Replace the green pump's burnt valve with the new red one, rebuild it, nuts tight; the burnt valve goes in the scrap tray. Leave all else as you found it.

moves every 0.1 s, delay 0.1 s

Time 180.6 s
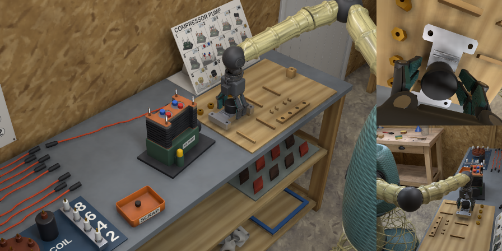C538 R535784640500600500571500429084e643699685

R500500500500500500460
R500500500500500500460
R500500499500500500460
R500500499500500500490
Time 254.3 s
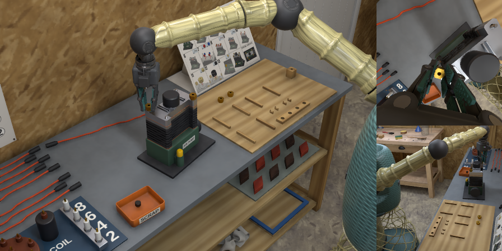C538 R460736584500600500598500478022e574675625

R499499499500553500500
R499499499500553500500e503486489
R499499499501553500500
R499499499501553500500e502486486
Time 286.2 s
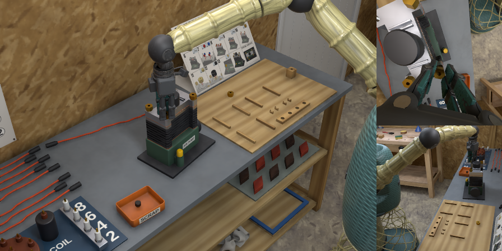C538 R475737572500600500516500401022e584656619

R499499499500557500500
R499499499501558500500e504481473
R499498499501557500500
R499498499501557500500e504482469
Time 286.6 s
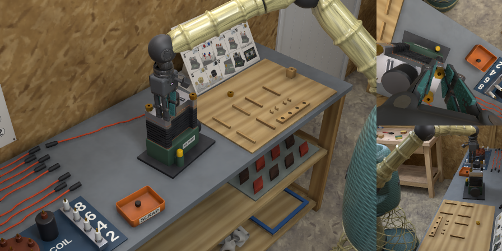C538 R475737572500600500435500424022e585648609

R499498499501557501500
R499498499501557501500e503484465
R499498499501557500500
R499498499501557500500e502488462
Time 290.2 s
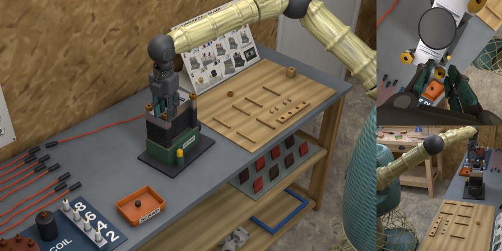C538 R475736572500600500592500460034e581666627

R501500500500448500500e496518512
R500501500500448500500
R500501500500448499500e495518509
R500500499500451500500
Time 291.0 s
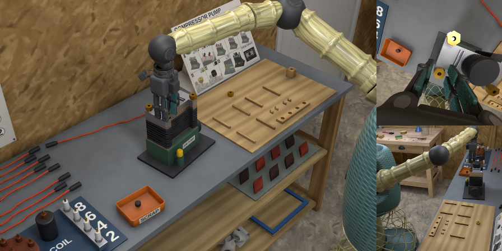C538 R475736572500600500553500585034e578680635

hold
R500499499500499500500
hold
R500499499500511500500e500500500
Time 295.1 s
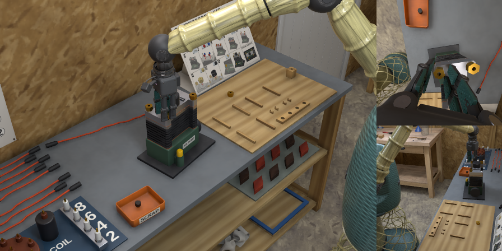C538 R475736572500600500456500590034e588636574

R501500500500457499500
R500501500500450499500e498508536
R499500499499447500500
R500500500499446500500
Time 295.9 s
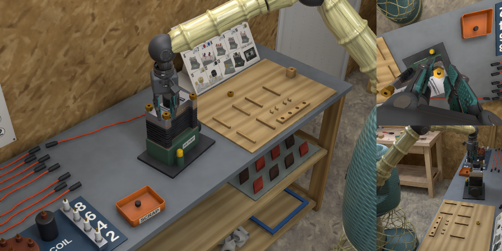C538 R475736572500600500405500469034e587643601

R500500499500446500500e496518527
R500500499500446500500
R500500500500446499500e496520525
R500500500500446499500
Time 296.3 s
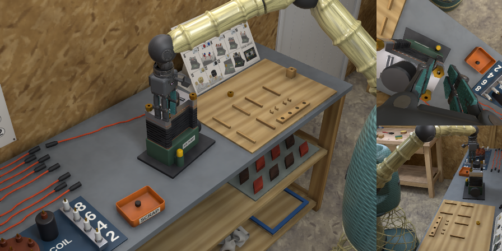C538 R475736572500600501458500409034e585651613

R500501500499446499500e496520521
R501501500499446500500
R500500500500446500500e496520518
R500500499500446500500
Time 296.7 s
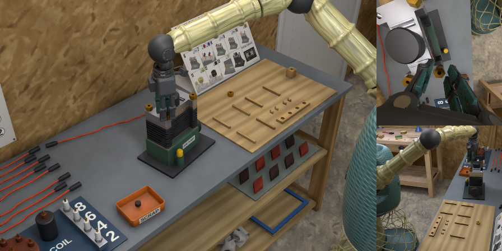C538 R475736572500600500539500408034e583660622

R500501500500446499500e495520515
R500500500500446500500
R500500500500446500500e495519513
R501500499500446500500
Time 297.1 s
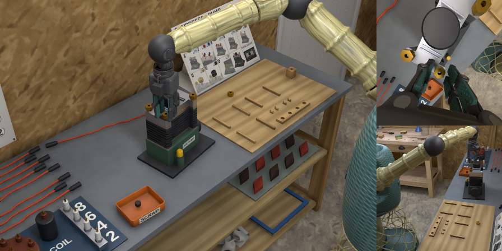C538 R475736572500600500594500467034e581668629

R500501499500447500500e495518510
R500500500500449499500
R500500500500452499500e496516507
R500500500500457500500
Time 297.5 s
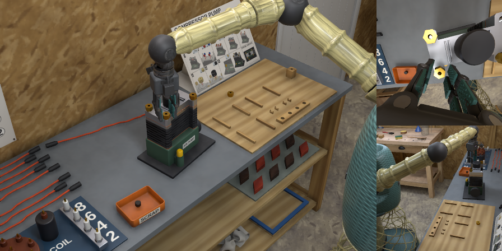C538 R475736572500600500589500545034e579676633

R500500500500467500500
R500499499500478500500e498508503
R500500499500487500500
R500501500500494500466
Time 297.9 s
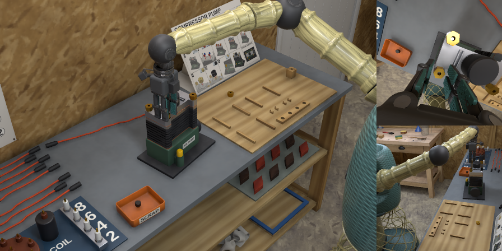C538 R475736572500600500555500583034e578680635

R500500500500497500500
hold
hold
R500500500500502500500
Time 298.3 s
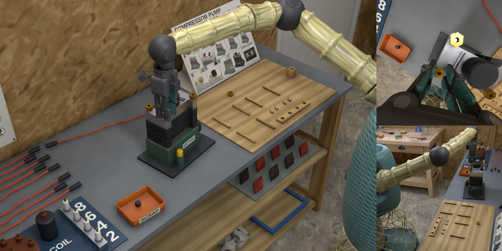C538 R475736572500600500550500587022e578681636

R500500500500513500500
R500500499500527500500
R500500499500540500500e502489495
R500500499500549500500
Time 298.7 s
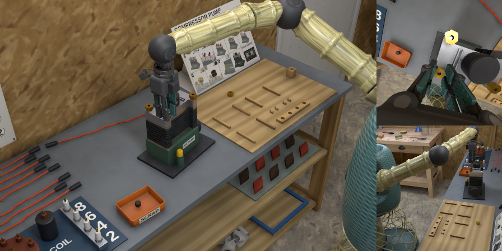C538 R475736572500600500566500575022e578679635

R500499500500553500500e504484492
R500499499501554500500
R500499499501554500500e504483490
R500499499501553500500
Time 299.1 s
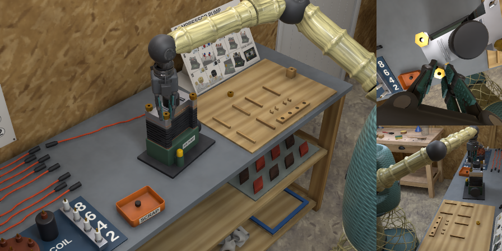C538 R475736572500600499600500506022e580672631

R500499499501553500500e504482487
R500499499501554500500
R500499499501554501500e505481486
R500499499501553501500
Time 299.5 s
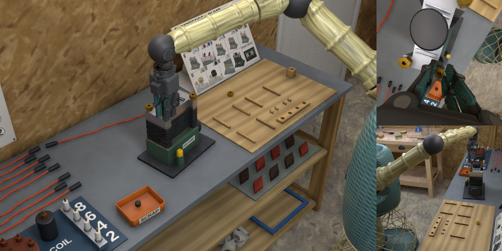C538 R475737572500600500573500431022e582664626

R499499499500553500500
R499499499500554500500e504482481
R499499499501554500500
R500499499501553500500e504481478
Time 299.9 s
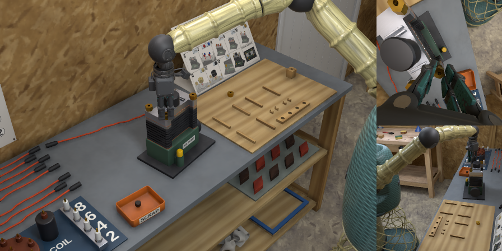C538 R475737572500600500499500400022e584656619

R499499499501553500500
R499498499501553500500e504482475
R499498499501554500500
R499498499501554500500e504483471
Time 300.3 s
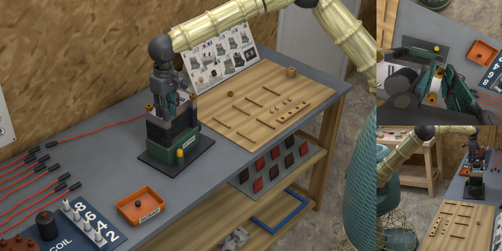C538 R475737572500600500427500432022e586648609

R499498499501553500500
R499498499501553500500
R499498499501549500500e502487469
R499498499501544500500
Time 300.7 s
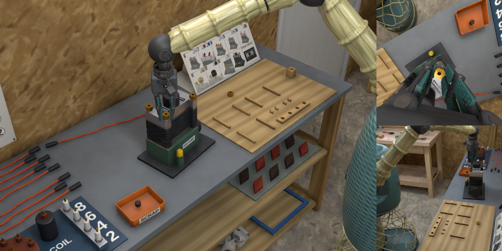C538 R475737572501600499400501506022e587641596

R499498499500536501500
R499498499501527501500e502495483
R499498499501516500500
hold
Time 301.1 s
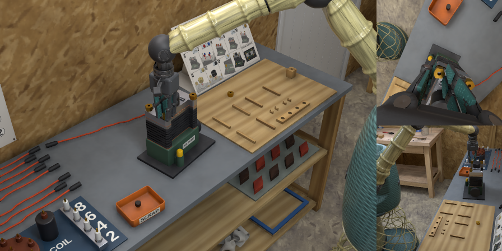C538 R475737572500600500417500555024e587638586

hold
R499498499500509501500
R499498499500517501500
R499498499500518500500
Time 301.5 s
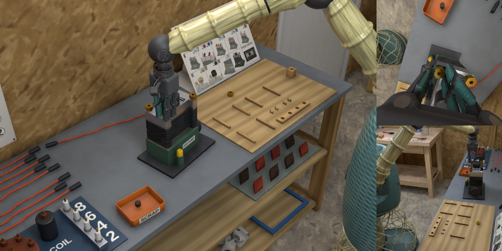C538 R475737572500600500424500565022e587638584

R499498499500514500500
R499498499500508501500
hold
hold
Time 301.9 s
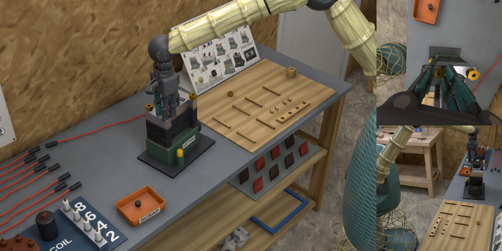C538 R475737572500600500439500579022e588637580

R499498499500500500512
hold
hold
hold
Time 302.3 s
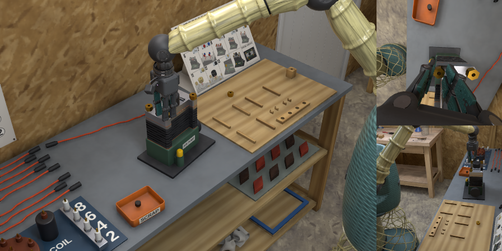C538 R475736572500600500440500580033e588637579

R501498500
R501488500
R501477500e506495502
R503476504500496500500
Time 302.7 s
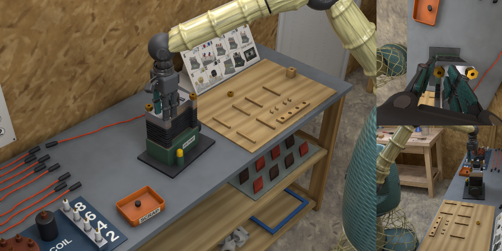C538 R475734572500600500440500580034e588636579

R507482512500491500500
R514489524500483500500
R521494536500474500500e520494540
R527497545500467500500e524496552
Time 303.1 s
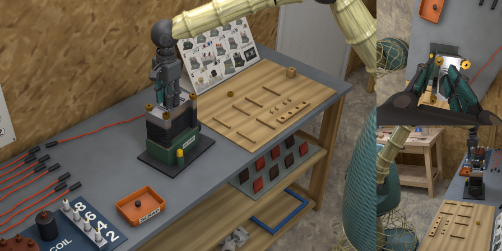C538 R478726578500600500429500570034e593633585

R530499551500462499500e528499557
R531502552500460499500e529503559
R530507552500460499500e529508559
R529513551500459499500e528513557
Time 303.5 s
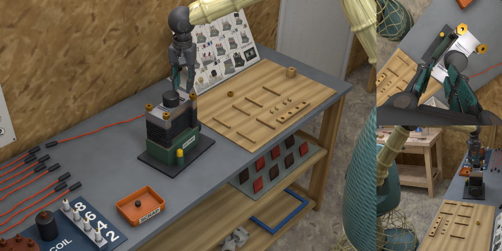C538 R491726599500600500402500522034e606632610

R529520549500459499500e527518556
R528526546500459499500e525522554
R526531545500460500500e523525551
R525534543500461500500e522528548
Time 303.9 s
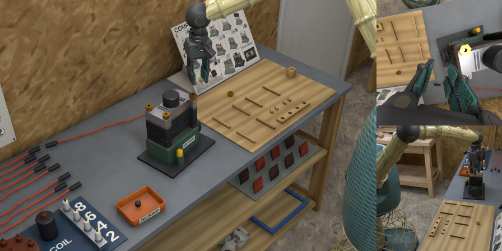C538 R503734621500600500408500460034e618640635

R525535542500461499500e522530545
R525536542500461499500e522532542
R525536542500461500500e524533540
R525536541501461500500e525534537
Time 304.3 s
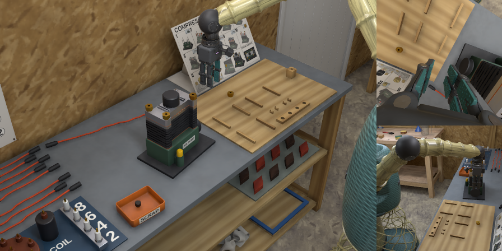C538 R514749640500600499447500415034e628653655

R525535542501461500500e525534534
R525535541500461500500e525534531
R525535541500461500500e525534529
R524535541500462500500e524533525
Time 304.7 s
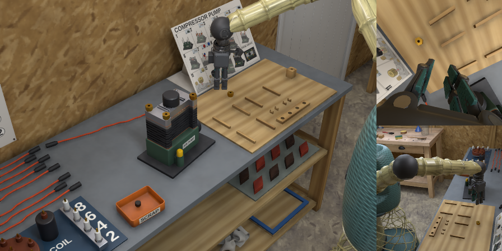C538 R525765659500600500504500400034e639669671

R523532538501465500500e522530521
R518525529501472500500e517523515
R512516519500481500500e511515509
R506508509501490499500e505508504
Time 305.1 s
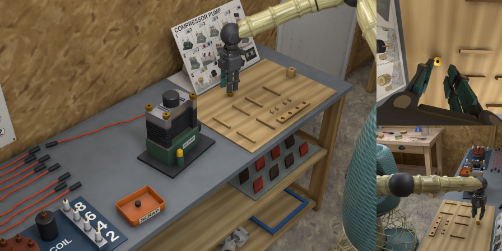C538 R535779675500600500553500415034e649682680

Re501502501
R499499499500500500500
hold
hold
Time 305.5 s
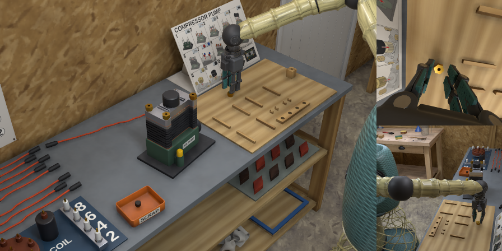C538 R536781678500600500560500420034e650684682

R500506499500501500500
R500512499
R500514500501501500500
R500512500
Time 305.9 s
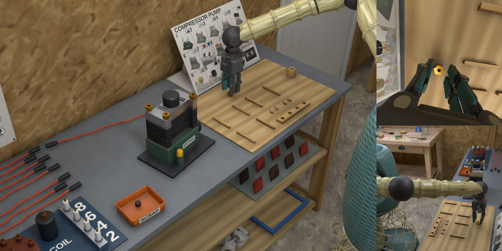C538 R536784678500600500560500420034e649685682

R500507499500500500500
R500503499500500500466
hold
hold
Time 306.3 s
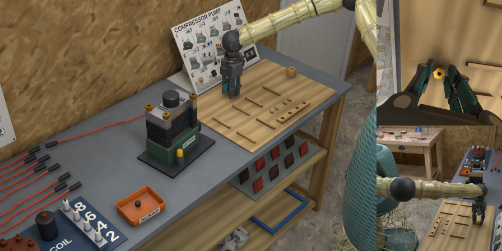C538 R536788678500600500559500419032e648685682

hold
hold
hold
R500487500
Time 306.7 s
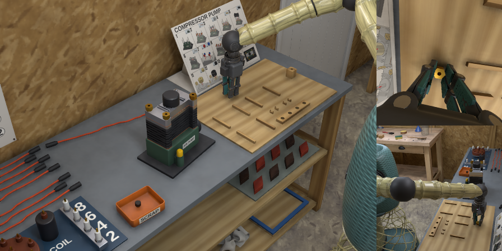C538 R536788678500600500559500419022e648685682

R499476499500499500500
R495472493500494500500e502493497
R489475486500487500500
R481474478500476500500
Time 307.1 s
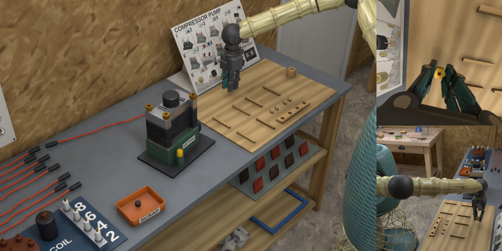C538 R535778676500600500564500424022e649683681

R475471470500467500500
R471468464500462499500e475493491
R469467462500461499500e473494490
R469468462499460500500e472493488
